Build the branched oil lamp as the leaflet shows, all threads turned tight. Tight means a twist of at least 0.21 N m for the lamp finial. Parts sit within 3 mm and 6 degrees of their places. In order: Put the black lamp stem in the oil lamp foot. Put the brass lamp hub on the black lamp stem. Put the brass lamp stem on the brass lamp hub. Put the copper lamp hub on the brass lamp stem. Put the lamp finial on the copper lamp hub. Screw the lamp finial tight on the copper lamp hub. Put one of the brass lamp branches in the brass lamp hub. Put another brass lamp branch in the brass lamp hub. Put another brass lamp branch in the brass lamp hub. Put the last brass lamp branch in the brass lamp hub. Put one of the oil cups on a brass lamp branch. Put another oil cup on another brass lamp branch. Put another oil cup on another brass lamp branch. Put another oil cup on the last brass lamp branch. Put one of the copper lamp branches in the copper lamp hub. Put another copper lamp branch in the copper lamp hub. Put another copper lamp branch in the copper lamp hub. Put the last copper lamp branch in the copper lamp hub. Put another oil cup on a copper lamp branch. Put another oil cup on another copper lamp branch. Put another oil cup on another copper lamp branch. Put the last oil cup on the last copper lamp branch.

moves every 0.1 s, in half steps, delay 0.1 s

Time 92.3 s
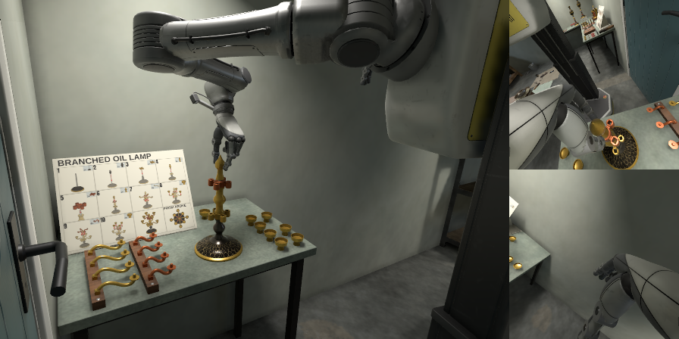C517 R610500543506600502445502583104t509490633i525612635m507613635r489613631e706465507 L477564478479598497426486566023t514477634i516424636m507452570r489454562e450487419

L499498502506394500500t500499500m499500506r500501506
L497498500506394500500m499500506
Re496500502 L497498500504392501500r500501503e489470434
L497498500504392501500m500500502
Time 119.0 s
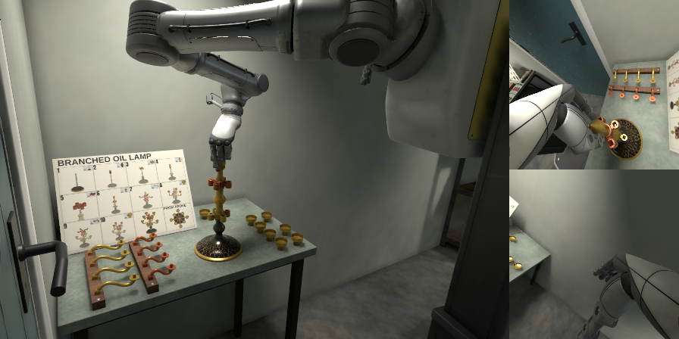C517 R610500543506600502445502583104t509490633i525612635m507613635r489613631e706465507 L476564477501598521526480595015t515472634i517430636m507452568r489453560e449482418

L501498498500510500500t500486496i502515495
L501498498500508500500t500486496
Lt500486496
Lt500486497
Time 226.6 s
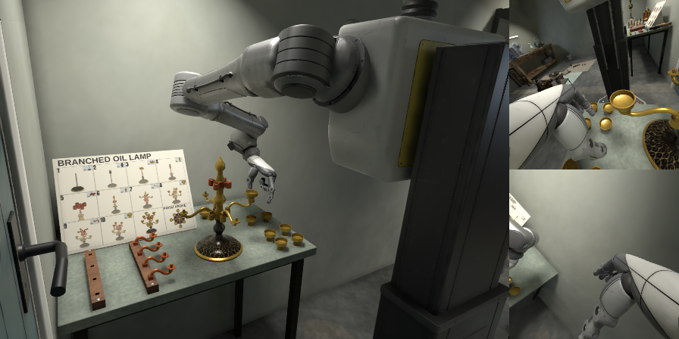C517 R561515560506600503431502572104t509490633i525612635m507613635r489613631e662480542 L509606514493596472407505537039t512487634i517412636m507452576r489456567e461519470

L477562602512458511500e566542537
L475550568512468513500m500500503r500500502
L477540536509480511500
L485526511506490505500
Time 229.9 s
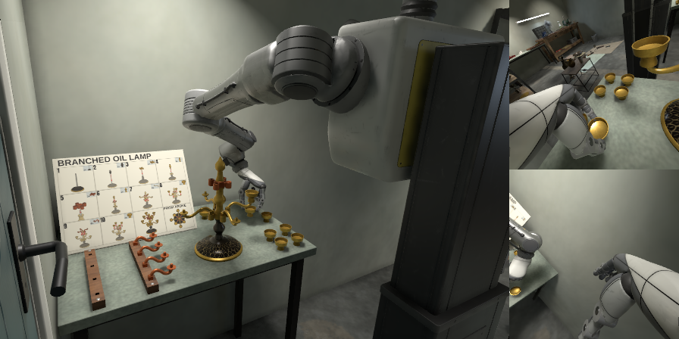C517 R561515560506600503431502572104t509490633i525612635m507613635r489613631e662480542 L502616524492597477401496516024t514480634i517427636m507452569r489455561e463524470

L491366476490534505500e487418512
L495374448490538505500e473420495
L500386418495540503500e459420477
L504410389498538499500e448434460
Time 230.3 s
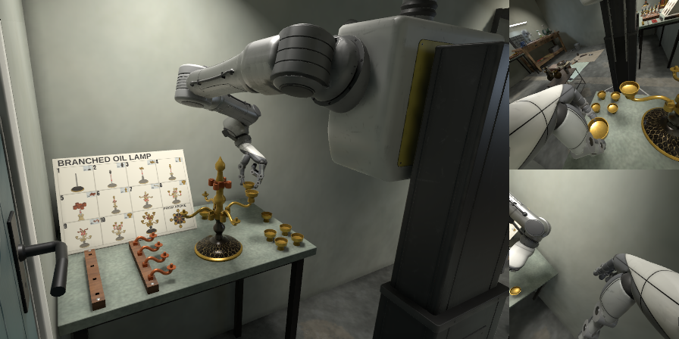C517 R561515560506600503431502572104t509490633i525612635m507613635r489613631e662480542 L500591520485596475408495538025t514480634i517427636m507452568r489454560e458507471

L507432373500534494500e441448443
L509460359501530493500e440464435
L509476356501526493500e446478431
L506498356500522494500e452492434
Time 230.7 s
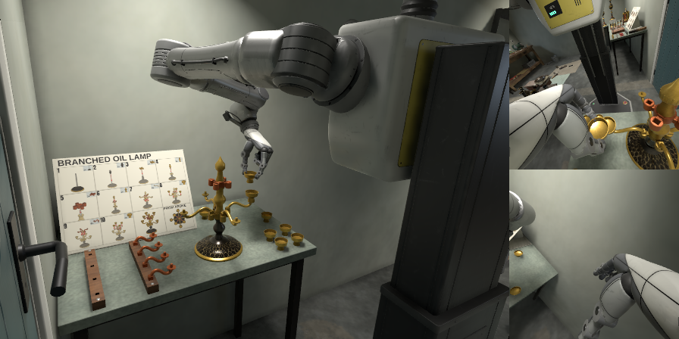C517 R561515560506600503431502572104t509490633i525612635m507613635r489613631e662480542 L501577497481596481420495559025t514480634i517427636m507452568r489454560e446494459

L501516360497516497500e459502438
L493532377496510499500
L485538402
L481536433
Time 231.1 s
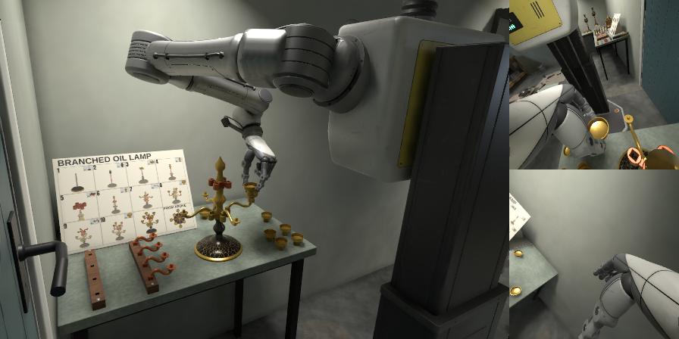C517 R561515560506600503431502572104t509490633i525612635m507613635r489613631e662480542 L501579470480597484427496569025t514480634i517427636m507452568r489454560e437494446

L485528460
L492514482
hold
L501498498
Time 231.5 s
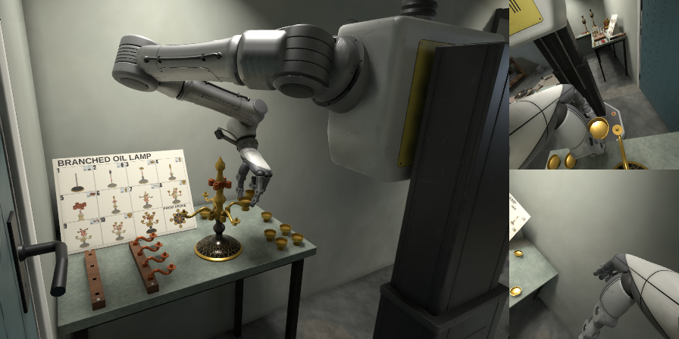C517 R561515560506600503431502572104t509490633i525612635m507613635r489613631e662480542 L498585460481597483428498569025t514480634i517427636m507452568r489454560e434497439

hold
hold
hold
L488498484
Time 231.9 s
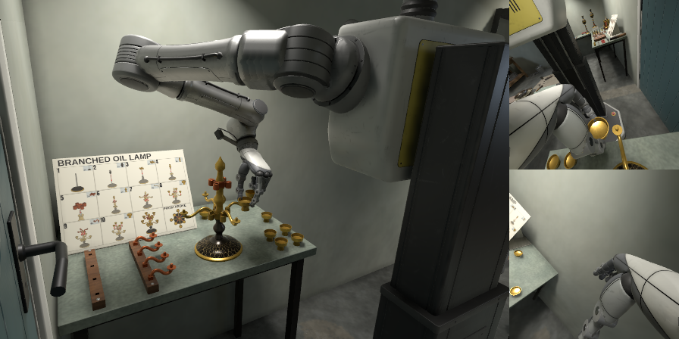C517 R561515560506600503431502572104t509490633i525612635m507613635r489613631e662480542 L498585460481597483428498569025t514480634i517427636m507452568r489454560e434497439

L475498470499500502500
L471500467
L475502470
L485506481
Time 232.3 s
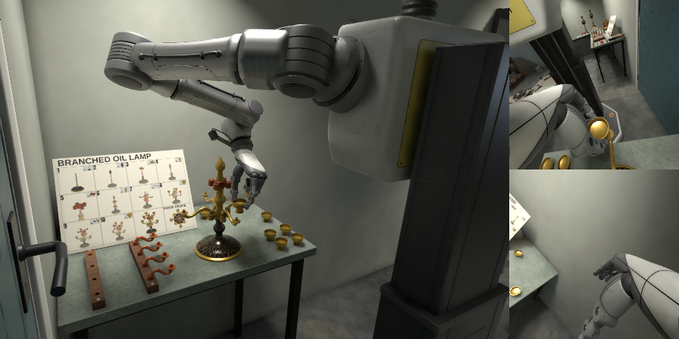C517 R561515560506600503431502572104t509490633i525612635m507613635r489613631e662480542 L493585456480596483428498569025t514480634i517427636m507452568r489454560e431496434

L494508489499500502500
L498512496
L500514497
L501516498
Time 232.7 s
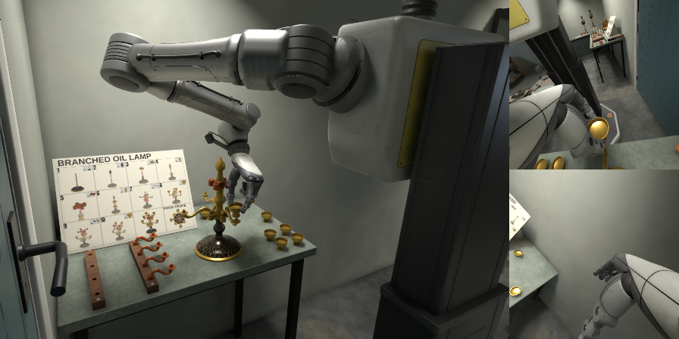C517 R561515560506600503431502572104t509490633i525612635m507613635r489613631e662480542 L492588454480596482428498569025t514480634i517427636m507452568r489454560e431497432

L501514498e503508508
L500510497e503502508
L500506497
hold
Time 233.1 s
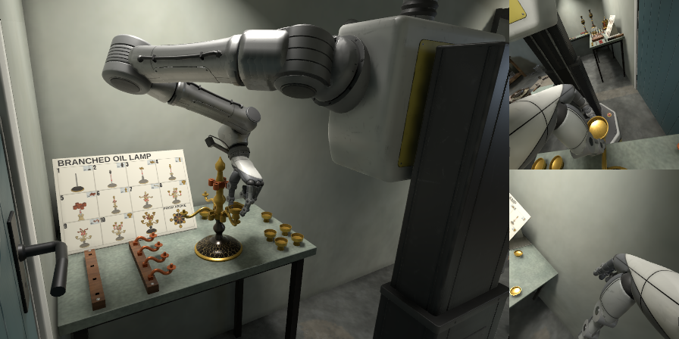C517 R561515560506600503431502572104t509490633i525612635m507613635r489613631e662480542 L492590454480596482428498569024t514480634i517429635m507452568r489454560e431498433

hold
L500504497
L500508497
hold
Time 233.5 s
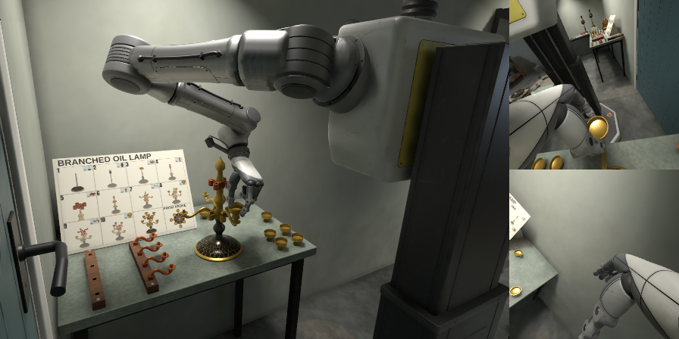C517 R561515560506600503431502572104t509490633i525612635m507613635r489613631e662481542 L492591454480596482428498569023t514479634i517429635m507452568r489454560e431498433

hold
Lt502489498i500508498
hold
hold
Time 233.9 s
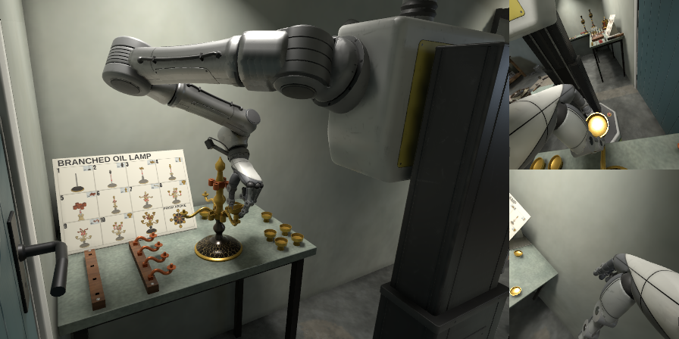C517 R561515560506600503431502572104t509490633i525612635m507613635r489613631e661481542 L492591454480596482428498569018t514476634i517432635m507452568r489454560e431499433

hold
hold
L504500498
hold
hold
